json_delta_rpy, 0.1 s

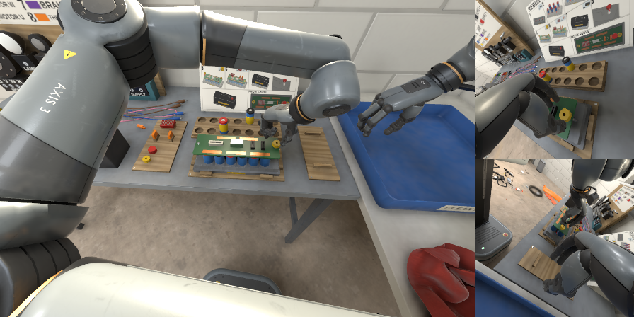R 533 -306 173, 0 0 -100, -10 99 0, 42, tips 17 18 124, 26 76 125, 6 76 125, -13 40 67. L 508 -42 131, -1 -1 -100, -63 -78 1, 37, tips 17 -20 124, 26 -73 125, 6 -73 124, -13 -40 66. Base. Head 9 52. Camera 125 11 495, 61 10 -78, 16 -99 0

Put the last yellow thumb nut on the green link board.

{"left": {"position": {"x": -3.7, "y": 22.0, "z": 1.9}, "rotation": {"roll": 0.0, "pitch": 0.0, "yaw": 4.0}, "grip": 0.39}}
